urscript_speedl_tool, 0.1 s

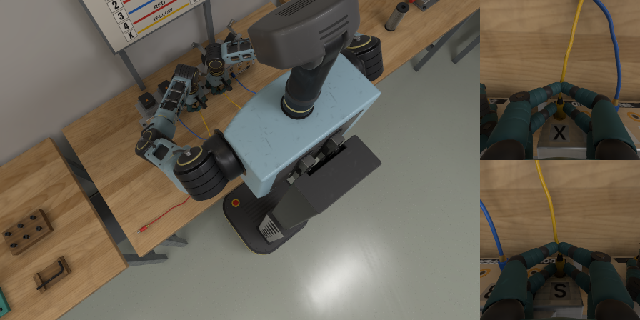R -95 1087 662, -1 100 2, -80 0 -60, 0, tips 18 -9 127, 19 4 127, -19 11 129, -19 -12 129. L -189 1085 583, -1 100 1, -79 0 -62, 0, tips 19 6 127, 19 -4 127, -19 -11 129, -19 11 129. Base. Camera 1147, -1 95 30, 100 1 0

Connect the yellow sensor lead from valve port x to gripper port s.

speedl(in_tool([0.004, 0.002, 0.004, 0.00, 0.00, 0.00]), a=5) # right
rq_move(255) # right
set_thumb([0.000, 0.000, 0.000]) # right
set_index([0.000, 0.000, 0.000]) # right
set_middle([0.000, 0.000, 0.000]) # right
set_ring([0.000, 0.000, 0.000]) # right
speedl(in_tool([0.000, 0.000, 0.000, 0.00, 0.00, 0.00]), a=5) # left
rq_move(255) # left
set_thumb([0.000, 0.000, 0.000]) # left
set_index([0.000, 0.000, 0.000]) # left
set_middle([0.000, 0.000, 0.000]) # left
set_ring([0.000, 0.000, 0.000]) # left
set_base([0.000, 0.000, 0.00])
